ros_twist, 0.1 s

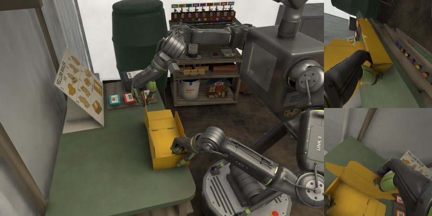R 568 36 1024, 4 1 -100, 100 -5 4, 0, tips 15 38 123, 23 51 125, 6 51 124, -11 43 56, -22 41 51. L 475 152 809, 52 5 -85, 1 100 7, 22, tips 15 -33 124, 23 -71 125, 6 -69 125, -10 -43 56, -22 -42 51. Base. Camera 639 728 1504, -15 -79 -59, -98 22 -3

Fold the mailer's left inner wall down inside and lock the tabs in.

right_twist: {linear: {x: 0.006, y: 0.000, z: -0.001}, angular: {x: 0.00, y: 0.00, z: 0.00}}
right_gripper: {position: 0.000}
right_thumb: {thumb_x: 0.000, thumb_y: 0.000, thumb_z: 0.000}
right_index: {index_x: 0.000, index_y: 0.000, index_z: 0.000}
right_middle: {middle_x: 0.000, middle_y: 0.000, middle_z: 0.000}
right_ring: {ring_x: 0.000, ring_y: 0.000, ring_z: 0.000}
right_little: {little_x: 0.000, little_y: 0.000, little_z: 0.000}
left_twist: {linear: {x: -0.001, y: 0.000, z: 0.036}, angular: {x: 0.00, y: 0.00, z: 0.00}}
left_gripper: {position: 0.021}
left_thumb: {thumb_x: 0.000, thumb_y: 0.000, thumb_z: 0.000}
left_index: {index_x: 0.000, index_y: 0.000, index_z: 0.000}
left_middle: {middle_x: 0.000, middle_y: 0.000, middle_z: 0.000}
left_ring: {ring_x: 0.000, ring_y: 0.000, ring_z: 0.000}
left_little: {little_x: 0.000, little_y: 0.000, little_z: 0.000}
cmd_vel: {linear: {x: 0.000, y: 0.000}, angular: {z: 0.00}}
